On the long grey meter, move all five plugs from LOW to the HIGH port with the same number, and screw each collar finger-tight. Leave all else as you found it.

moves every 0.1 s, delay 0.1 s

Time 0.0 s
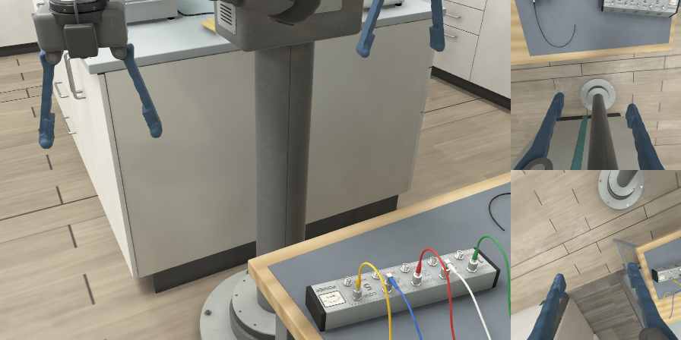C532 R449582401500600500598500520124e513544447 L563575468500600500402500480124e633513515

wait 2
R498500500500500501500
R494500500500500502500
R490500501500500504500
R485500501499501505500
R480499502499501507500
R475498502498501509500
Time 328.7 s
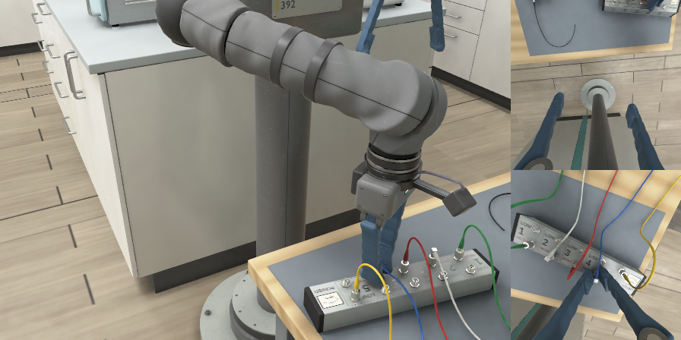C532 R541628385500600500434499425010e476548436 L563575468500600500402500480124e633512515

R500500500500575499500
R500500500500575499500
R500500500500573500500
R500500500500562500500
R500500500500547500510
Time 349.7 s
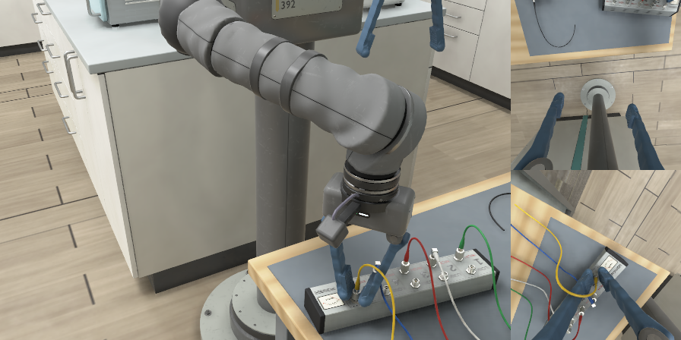C532 R532628374500600500408500539010e477551436 L563575468500600500402500480124e633512515

R500500500500430500500
R500500500500428500500
R500500500500427500500
R500500500500429500500
R500500500500439500500
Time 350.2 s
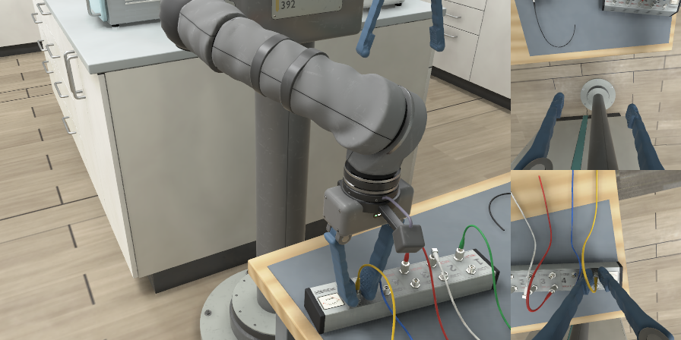C532 R532628374500600500419500442010e478549436 L563575468500600500402500480124e633512515

R500500500500454500500
R500500500500472500500
hold
R499500500500494500500
hold
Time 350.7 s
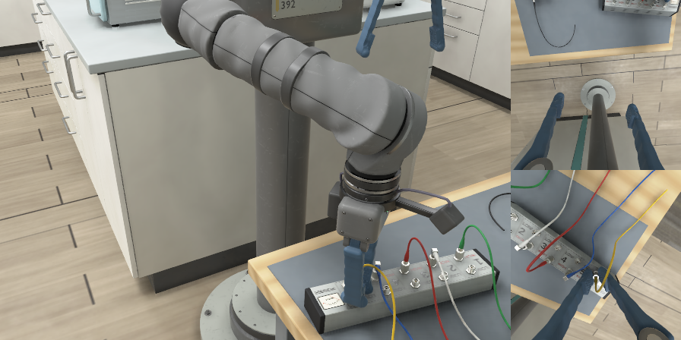C532 R532628374500600500457500410010e478549436 L563575468500600500402500480124e633512515

hold
hold
R500500500500500500510
hold
hold
hold
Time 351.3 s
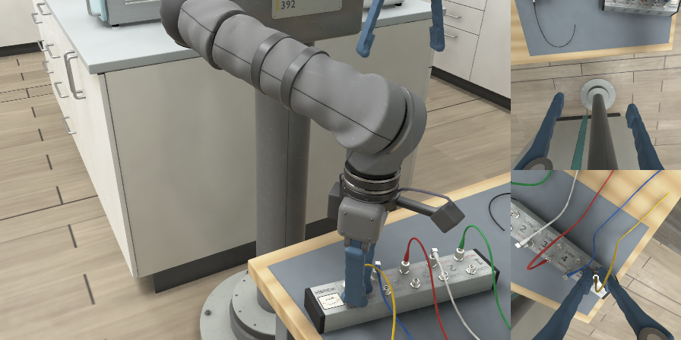C532 R532628374500600500459500409019e478549436 L563575468500600500402500480124e633512515

R500500500
hold
R500500500500503500500
R500500500500519500500
R500500500500538500500
R500500500500555500500
R500500500500565500500e498507500
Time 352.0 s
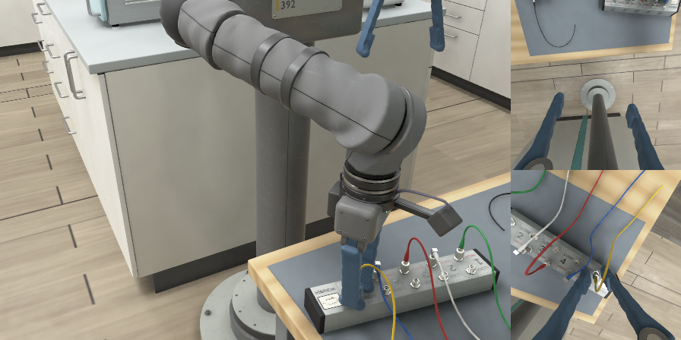C532 R532628374500600500445500416020e478549436 L563575468500600500402500480124e633512515

R500500500500570500500
R500500500500573500500
R500500500500573500500
R500500500500571500500
R500500500500560500500
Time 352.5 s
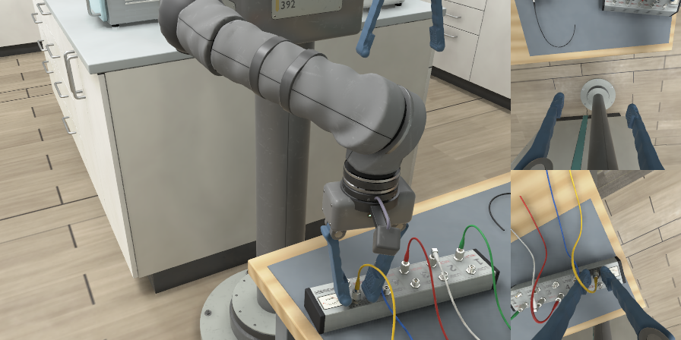C532 R532628374500600500400500493020e477551436 L563575468500600500402500480124e633512515

R500500500500546500480
R500500500500528500500
hold
R500500500500506500500
hold
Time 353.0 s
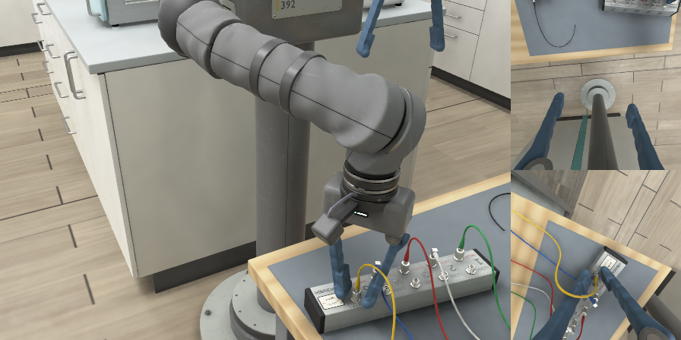C532 R532628374500600500414500551011e477552436 L563575468500600500402500480124e633512515

hold
R500500500500497500500
R500500500500481500500
R500500500500462500500
R500500500500445500500
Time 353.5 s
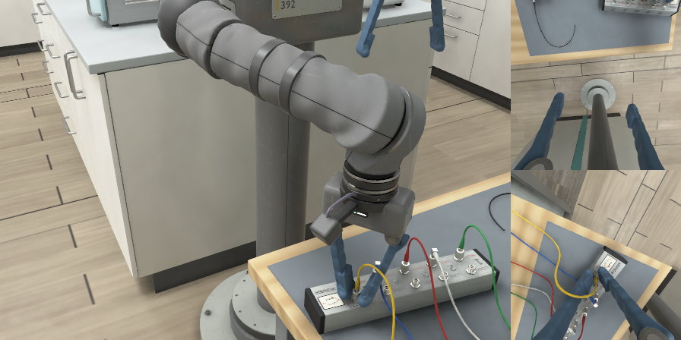C532 R532628374500600500410500544010e477552436 L563575468500600500402500480124e633512515

R500500500500435501500
R500500500500430501500
R500500500500428500500
R500500500500427500500
R500500500500429500500
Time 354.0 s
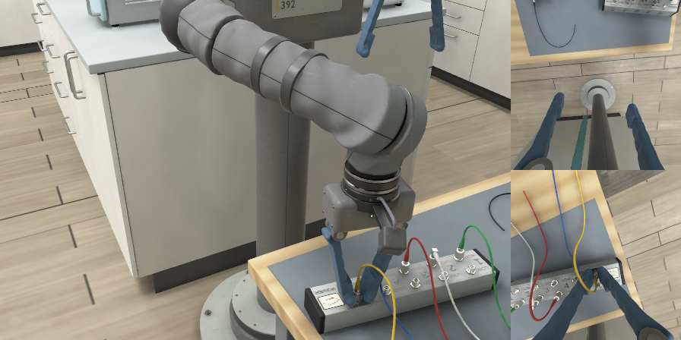C532 R532628374500600500409500459010e478550436 L563575468500600500402500480124e633512515

R500500500500440500500
R500500500500454500510
R500500500500471500500
hold
hold
